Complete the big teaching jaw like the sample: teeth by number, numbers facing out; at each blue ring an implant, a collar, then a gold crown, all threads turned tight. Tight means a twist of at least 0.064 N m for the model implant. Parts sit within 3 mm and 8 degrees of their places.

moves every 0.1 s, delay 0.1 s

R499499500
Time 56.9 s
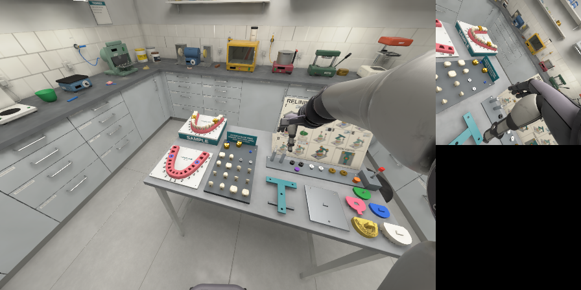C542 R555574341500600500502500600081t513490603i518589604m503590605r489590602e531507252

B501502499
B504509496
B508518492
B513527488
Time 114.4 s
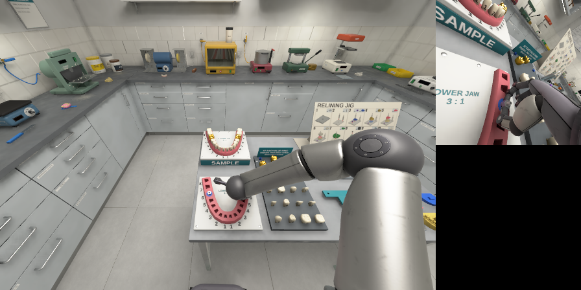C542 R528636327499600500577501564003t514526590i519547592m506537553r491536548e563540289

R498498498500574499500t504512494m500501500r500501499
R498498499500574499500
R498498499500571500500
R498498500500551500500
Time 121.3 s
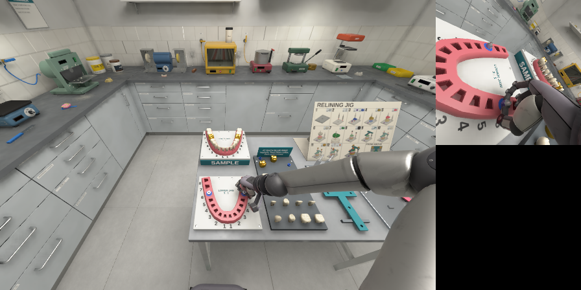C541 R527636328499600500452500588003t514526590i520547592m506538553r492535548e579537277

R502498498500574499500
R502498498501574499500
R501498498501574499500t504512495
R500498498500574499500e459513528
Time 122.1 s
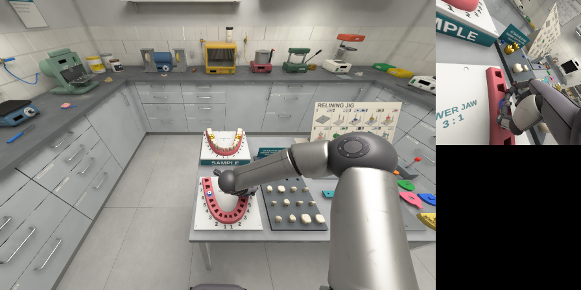C542 R528636326499600500593501537003t515527591i520546592m506538553r491536547e559545293

R499498498500571500500
R499498498500551500500
R499498498500528500500
R500498499500511500500t504512494i498490493
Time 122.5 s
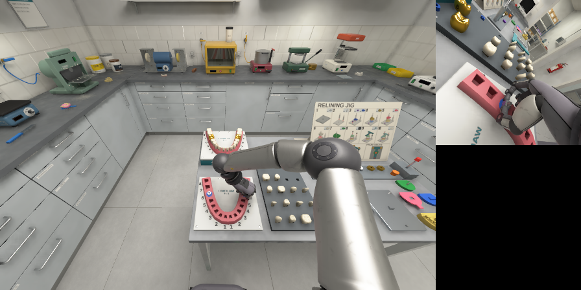C542 R527636326500600500592500461003t515527590i520546592m506538553r491536547e554552297

R500498499
hold
Rt500511495i502492495
R498497498t499505498i501496498
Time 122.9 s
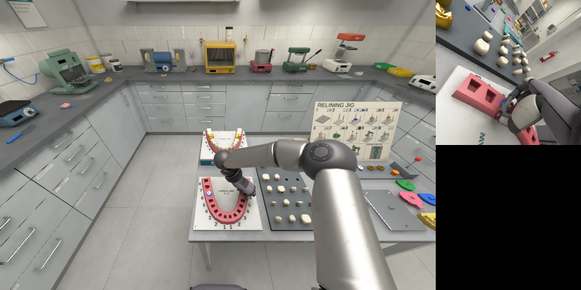C542 R527637326500600499588500452002t520528590i515547592m506538553r491536547e554553297

R499495498t499499500i500499500
Rt499498500i499501500
Rt499497499i499502499
Rt499496500i500503499
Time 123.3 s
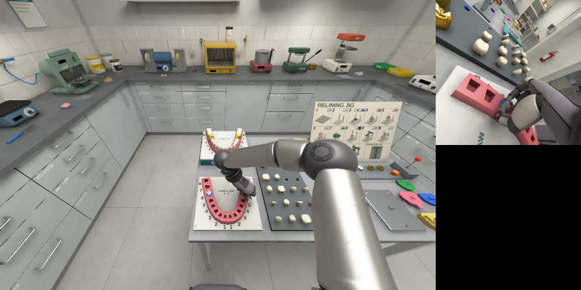C542 R527636326500600499588500452005t520526591i515548593m506538553r491536547e554553297

R499498500t498493500i499510499m500499502r500499502
R500499500501487500500t495492501i499511499m500499506r500499504
R501499501501465500500t495496500i499507500m500498506r500498505
R501499500501445500500t497501500m500499506r500499505
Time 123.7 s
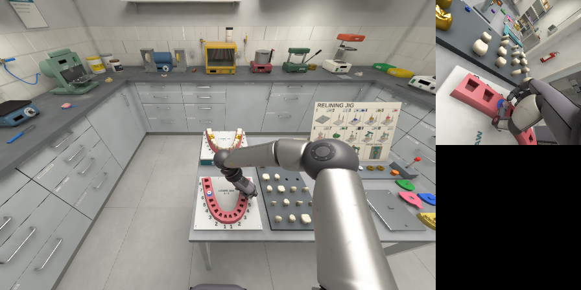C542 R527635326500600500589500455015t518519591i514557591m506537555r492535549e554552298

R501499500500433500500m499500504r500499504
R501499500500428500500r500500503
R500499500500427500500m500501502
R500499500500427499500t499500500
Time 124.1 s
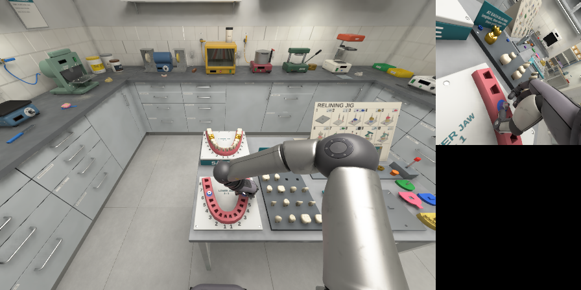C542 R528635327499600500598501521015t515520591i514559592m505536561r492534554e558546294

R499499500500427499500m500500501
R499499500500427500500e545492471
R498499500500427500500
R498499500500427500500
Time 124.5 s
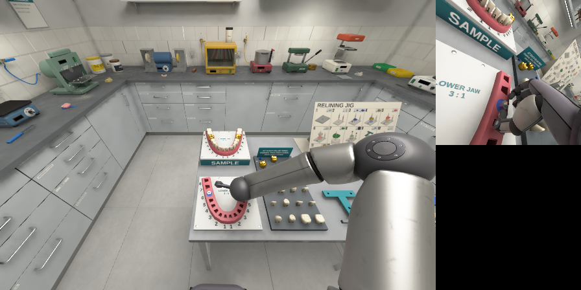C542 R528636327500600499550501587016t514520591i514559592m505536562r492534555e569541287

R498499500501426500500
R497499500501426500500
R497499500501426500500
R497499501501427500500
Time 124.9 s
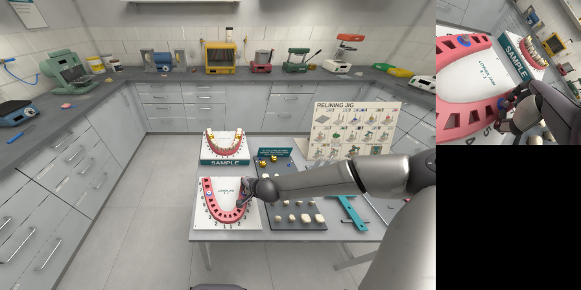C541 R528636328500600499469501595016t514520591i514559592m505536563r492534555e580538277

R498498500500427501500
R498498499499427500500e471500521
R498499497499426500500
R498500496499427500500e472516529
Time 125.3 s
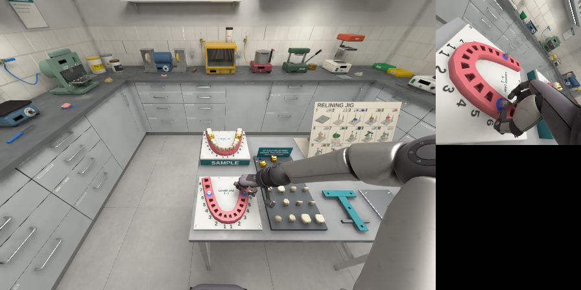C542 R527635328500600501408500540016t514520591i514559592m505536563r492534555e573535280

R498499496499427500500e470521530
R498499497499440500500
R498499498499462500500
R499499498499482500500
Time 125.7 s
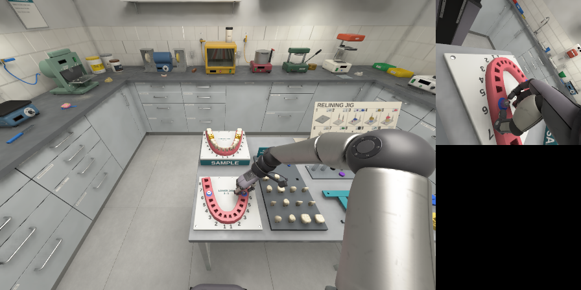C542 R527635328500600501408500461016t514520591i514559592m505536563r492534555e563540289

hold
hold
hold
R498501499t501504500i501496500
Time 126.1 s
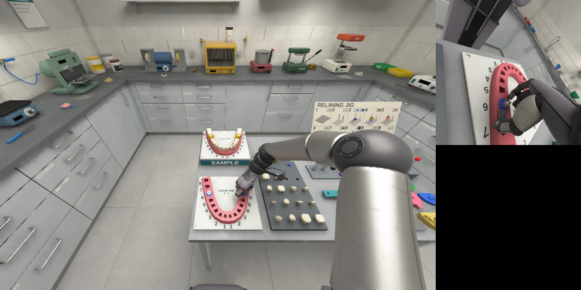C542 R527635327500600500415500447016t514520591i514559592m505536563r492534555e561542291

R499502499t501505500i501495500
R499502499i501495500
Ri500495500
Rt500502500i500495500
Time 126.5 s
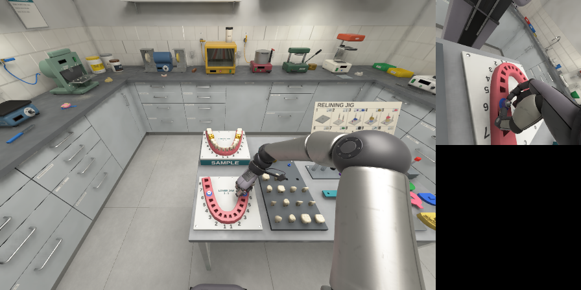C542 R527636327500600500415500447009t515524591i515554592m505536563r492534555e561542291

R499499499500501500500i500495500
R499499500500508500500t500502500i500500499
R500499500500518500500t500503499i500501499
R500500500500536500500t500499499i500498499
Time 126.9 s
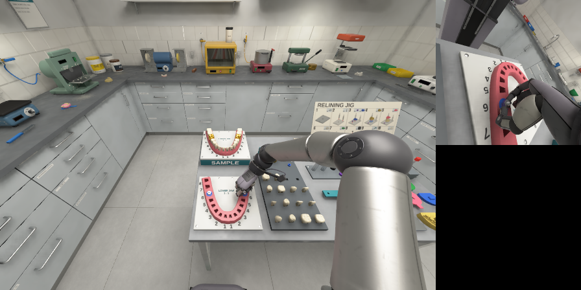C542 R527636327500600500413500451006t515526591i515552592m505536562r492534555e562542291

R500499500500552500500t501507496i502489495m500500499r500500499
R501499500500564500500t502516491i504481489m500500497r500500497
R502499500500569500500t503522487i505478485
R502498499500570500500m500500497
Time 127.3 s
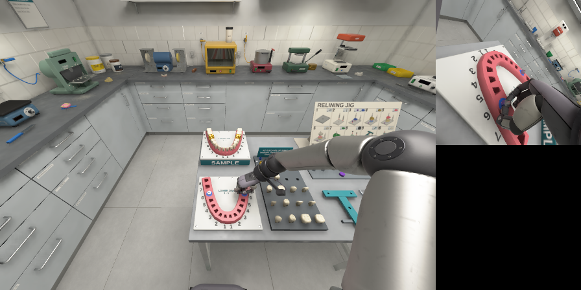C542 R527636328500600500400500507003t514527590i515549591m505536561r492534553e568538285

R502498499500571500500t504522486m500500497r500500498
R502499499499571500500t504523485i505479484r500500498e531509482
R502499498499570500500m500500497r500500498
R502499498499570499500r500500498
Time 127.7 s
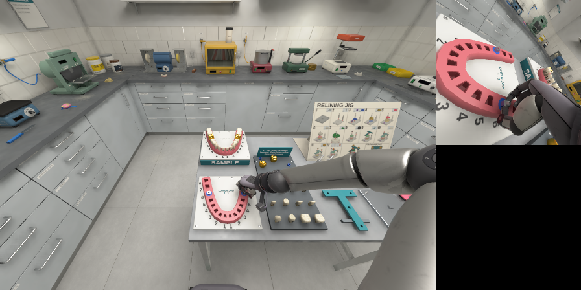C541 R527636328499600500437499577003t513527591i515549592m505536557r492534551e577536277

R502499498499570499500
R501499498500571499500m500500498r500501498
R501499498501571499500
R500499498501571499500
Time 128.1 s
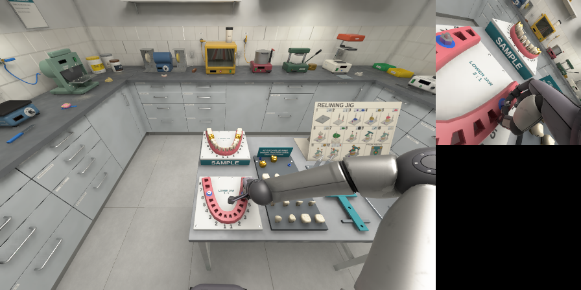C542 R528636327500600499512501599003t514527591i515549592m505536555r492534549e579542280

R500499498501571499500t505523484m500501499r500501499e460510530
R500499498501570500500
R499499498500570500500
R499499498500571500500
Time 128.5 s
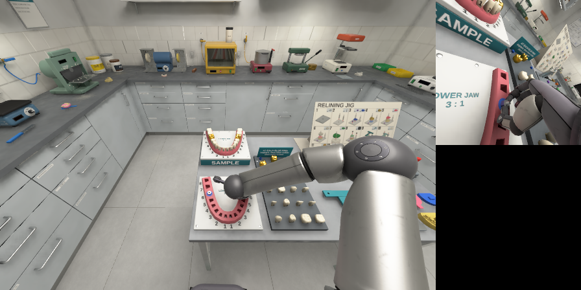C542 R528636326499600500580500560003t514527591i515549592m505537554r492536548e566545291

R499499499500571500500
R499499499500571499500
R499499499500567500500
R499499500500549500500
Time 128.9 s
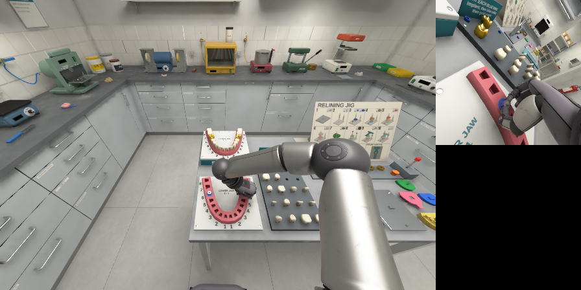C542 R528636326500600500599500484003t513527591i515549592m505537553r492536548e558551296

hold
hold
R499499499
hold
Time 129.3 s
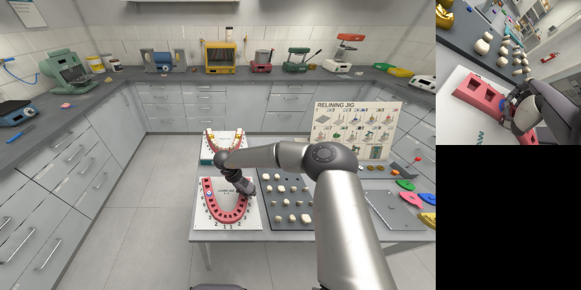C542 R527636326500600500588500453003t510527591i516549592m505537553r492536548e556554298

hold
R499499499500515500500
R499499499500530500500t509523483m500501499r500501499
R498499499500541500500
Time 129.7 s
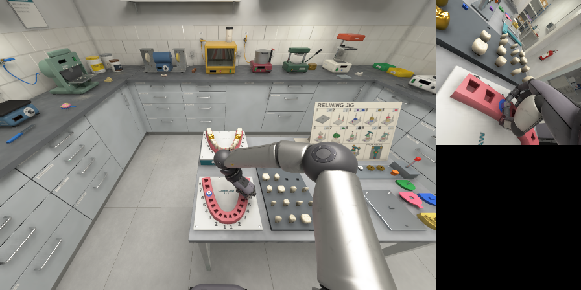C542 R527636326500600500584500446003t510527591i516549592m505537553r492536548e556555298

R498499499501542500500
R497499499501531500500
R497499499500518500500t514524482i504480484
hold
